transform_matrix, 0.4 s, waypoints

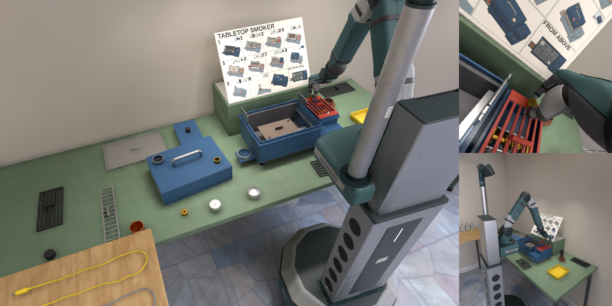R 531 -20 157, 1 0 -100, 100 -8 1, 11, tips 16 28 125, 16 63 126, 7 45 69. Base. Camera -532 672 960, 70 -18 -69, -28 -96 -3
matrix: 0.077 0.997 0.011 0.531 0.997 -0.077 0.002 -0.020 0.003 0.011 -1.000 0.157; gripper: 0.011; thumb: 0.016 0.028 0.125; index: 0.016 0.063 0.126; middle: 0.007 0.045 0.069
base: 0.000 0.000 0.000

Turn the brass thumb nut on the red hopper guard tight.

matrix: 0.076 0.997 -0.001 0.531 0.997 -0.076 0.002 -0.020 0.002 -0.001 -1.000 0.156; gripper: 0.016; thumb: 0.007 0.026 0.124; index: 0.024 0.065 0.126; middle: 0.007 0.045 0.067
base: 0.001 0.000 0.000
